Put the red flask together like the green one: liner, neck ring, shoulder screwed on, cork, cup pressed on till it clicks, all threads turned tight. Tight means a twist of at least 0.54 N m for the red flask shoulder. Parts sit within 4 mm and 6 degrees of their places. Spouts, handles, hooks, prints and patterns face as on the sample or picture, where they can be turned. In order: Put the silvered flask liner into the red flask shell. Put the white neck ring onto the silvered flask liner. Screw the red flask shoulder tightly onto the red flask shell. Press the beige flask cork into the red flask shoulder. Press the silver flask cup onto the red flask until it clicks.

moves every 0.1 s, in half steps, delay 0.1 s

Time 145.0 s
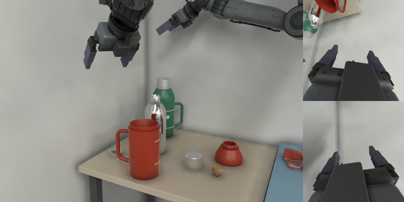C514 R513502559428551546454514412094e620496478 L470524435461566564414498448094e541476329

hold
R497506492510496493500 L514498495502498499500
R493514483523492484500 L533494488502496496500
R488526467540484473500 L554496480508484483500
R483536453552478463472 L566496477519464463483
R483544446556476455500e518500555 L569500480526448449500
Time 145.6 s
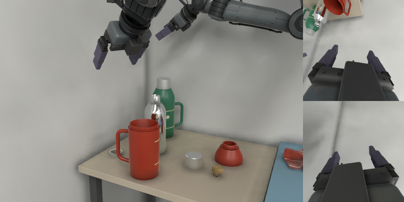C514 R510507553432551552470546416094e626497484 L481523432461567563424515437094e549475323

R483548442557476449500e497496553 L559504487529440442500e563522501
R483548442556474448500 L550508493529436439500e561528512
R483546442551472446500 L547512495527434441500e560528517
R484546444547470444500 L547514495529434442500e561526522
R486544444543468442500 L547514498529434442500e563526525
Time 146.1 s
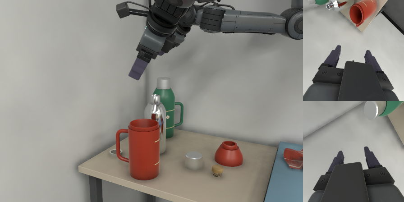C514 R505520537443553563523583450066e620496495 L495525429463572559492561421077e566482325

R491546443539466443500 L545518499527434443500e565524531
R492544445536464442500 L544520501527432443500e568522536
R497544449531462443500 L546522503525430444500e570520540
R501544448527460443500 L543522503525430444500e573518545
R506546452524456443500 L544522504526428446500e577516550
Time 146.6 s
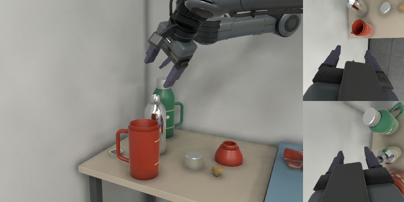C514 R504532522452561563576565494066e611493496 L508531429467577555569559458077e585487336

R509546453522452444500 L543524503525428447500e577510554
R511544456519450446500 L542526505523428448500e579504560
R511544459515448447500 L542526505523428448500e581498566
R508546466513448451500 L549532508523430451500
R508550473511452456500 L556536511520432455500
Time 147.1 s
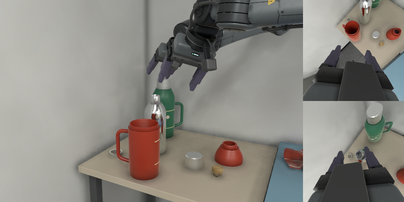C514 R506545511459574553588518543066e609492500 L520538430470581550594518528077e608488352

R505548482506460467500 L556536511514448467500
R500538493502472477500 L544530509508472483500
R496528501501484487500 L531522506503490493500
R494518502 L519514504
R497510502 L511506502
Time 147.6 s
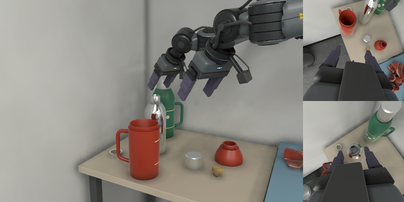C514 R506555509462580547578500563066e610492500 L531545432471583548585499552077e620483357

L506502501
hold
hold
R498502501500500500493
R494518506
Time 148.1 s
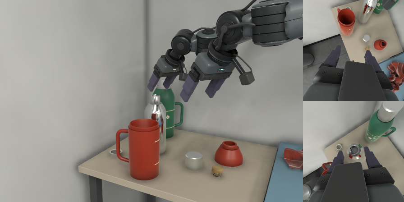C514 R506555509462580547578500563066e610492499 L532546433471583548586500552077e621482357

R489534512
R487546516
R486548514
R491538511500500500496
R494524506
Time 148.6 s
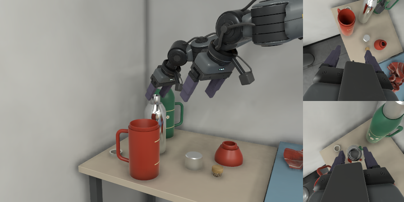C514 R503566512462580547578500562055e606492495 L531545433471583548586500552077e621482357

R499512503
R500504500
hold
R500500500500500500493
hold
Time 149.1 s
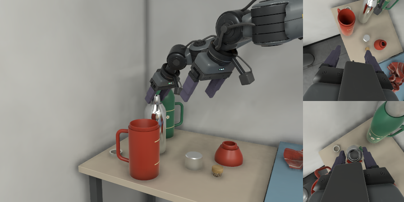C514 R503568513462580547578500562048e605492494 L531545433471583548586500552077e621482357

R500500500500500500493
hold
R500500500500500500493
hold
R500498500500500500493
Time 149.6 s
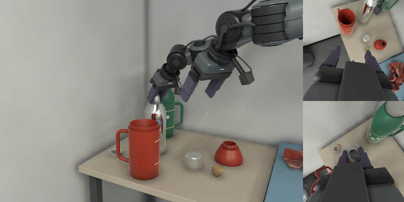C514 R503568513462580547578500562038e605492494 L531545433471583548586500552077e621482357

hold
hold
R500498500500500500504
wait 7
R497498499
hold
R498496501
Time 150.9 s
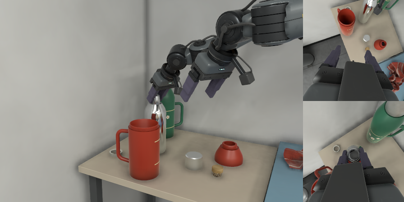C514 R503568513462580547578500562038e605492494 L532545433471583548586500552077e621482357

hold
hold
hold
R496480498
R493456497500498500500
R486430493501492502500
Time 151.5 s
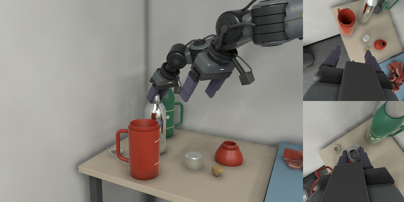C514 R502565513463580547578500563038e605492496 L532545433471583548586500552077e621482357

R479414487501484502500
R472406480500474500500e513496537
R468404478500464500500e516498535
R469404475501456502500e520500523
R469406468501454502500e517504508
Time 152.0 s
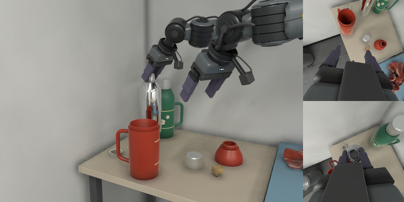C514 R496541508453580537561500579038e609491504 L531545433471583549586500552077e621482357

R472410461499454503500e509506489
R473410453499454503500
R480418441501454502500
R487432427500454500500
R496454411500456500500
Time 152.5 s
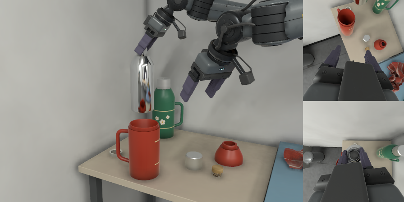C514 R489517495441580513521500598038e609493494 L532545433471583548586500552077e621482357

R506478402499460503500
R513498405499470503500
R517510414500480500500
R514516435500488500500
R510516457
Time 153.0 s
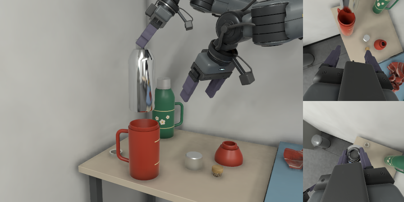C514 R492515470440580495492500600038e612495486 L532545433471583548586500552077e621482357

R505516479
R502512492
R501508497
hold
hold
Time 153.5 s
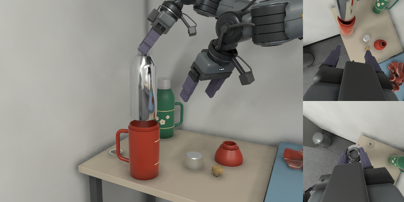C514 R493518465439579495491500600038e612495487 L532545433471583548586500552077e621482357

hold
R498514501
R500532500
R503542501
R500546500
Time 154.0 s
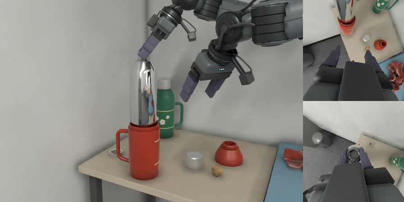C514 R493524466439579495491500600038e614495488 L532545433471583548586500552077e621482357

R500552500
R500562500
R500578500
R500590500
R503590501
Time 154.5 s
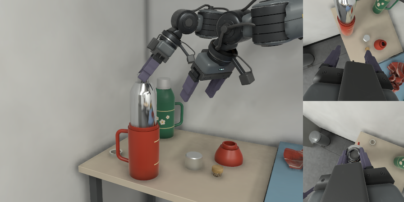C514 R492544466439579495491500600038e614495488 L532545433471583548586500552077e621482357

R503580501
R502560499
R499538498
R500524500
R501520502
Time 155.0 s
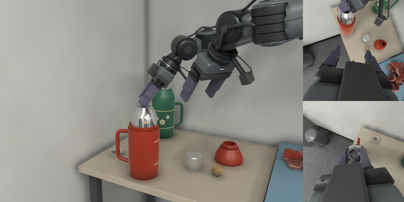C514 R493560465439579495491500600038e612495487 L531545433471583548586500552077e621482357

R501520502
R500518500
R500518500
R500516500
R500510500
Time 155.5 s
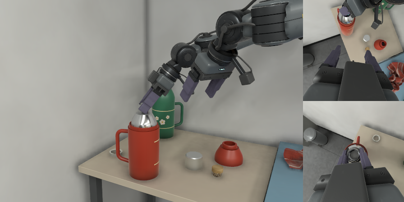C514 R493565466439579495491500600038e611494486 L532545433471583548586500552077e621482357

hold
hold
hold
R500498500500500500520
hold
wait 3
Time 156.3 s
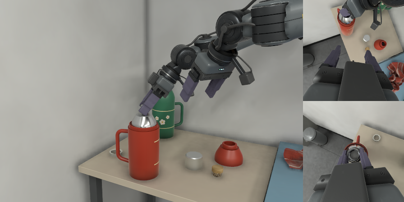C514 R493565465439579495491500600046e610494486 L532545433471583548586500552077e621482357

hold
hold
R500502500
hold
hold
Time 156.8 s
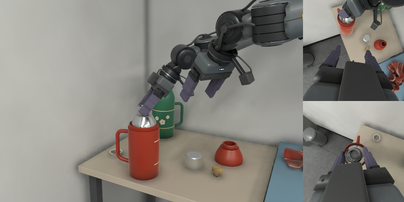C514 R493566466439579495491500600058e610494486 L531545433471583548586500552077e621482357

hold
hold
hold
R500502500
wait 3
R514482503500500500522
R532468508499502498500
R562474521498504497500
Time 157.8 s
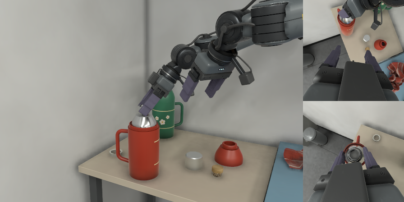C514 R495563466439579495491500600058e615495487 L531545433471583548586500552077e620482357

R584484532497508495500
R596496539497510495500
R592500539497510495500
R574502535
R553504525499504498500
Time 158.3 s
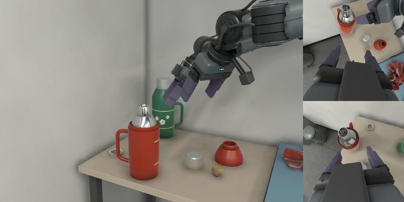C514 R518560475443582497499503600080e638497492 L532545433471583548586500552077e620482357

R533504516
R518502509
R509502506
hold
hold
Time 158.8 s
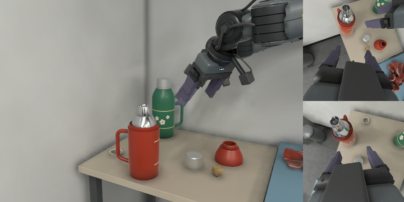C514 R524561478443582497500504600080e643496493 L531545433471583548586500552077e621482357

hold
B501502496
B504507488
B507512479
B510517471
B513521463
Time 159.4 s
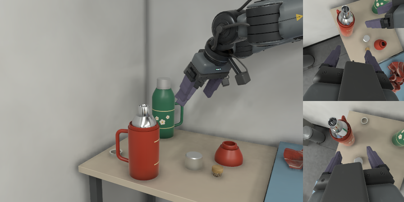C514 R523561480443582500505504600080e642496489 L528545434473583550588500548077e612482354

B516526455
B518529448
B520533441
B522536436
B525538431
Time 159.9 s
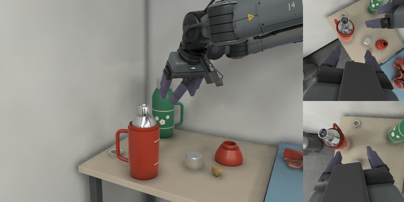C514 R520561488444582511524504597080e638496472 L516546442483583554595500530077e580482347

B527540427
B528542423
B528544421
B529545420
B529545419
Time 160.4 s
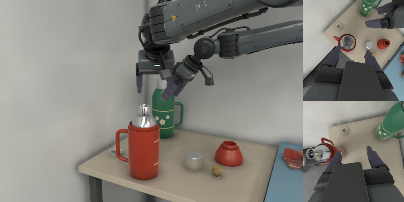C514 R517561501449582526551504586080e625496452 L500546458499583556600500501077e534482349

B529544419
B529543420
B528543422
B527541426
B525539430
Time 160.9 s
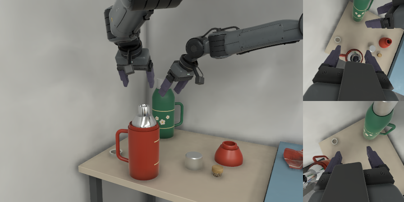C514 R518561515459582540574504567080e607496436 L489545479516583554596500471077e489482364

B523537434
B521534440
B519530446
B517526453
B514522460
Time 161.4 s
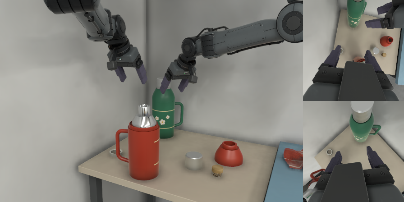C514 R521561525470582549588504548080e591496428 L485545497528583549586500450077e460482384

B511518468
B508514476
B505509484
R502500499
hold
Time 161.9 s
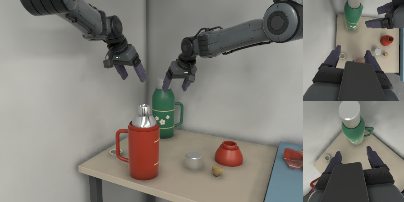C514 R524561529475582551592504539080e585496426 L485545505533583546581500441077e451482393

hold
hold
hold
hold
L503522498
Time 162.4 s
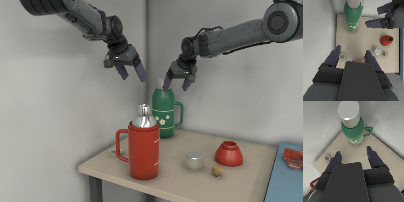C514 R524561529475582551592504539080e585496426 L485545504533583546581500442077e451482393

L505546497
L497570495500494500500
L485588496498490501500
L472596495497486502500
L463596496497482502500
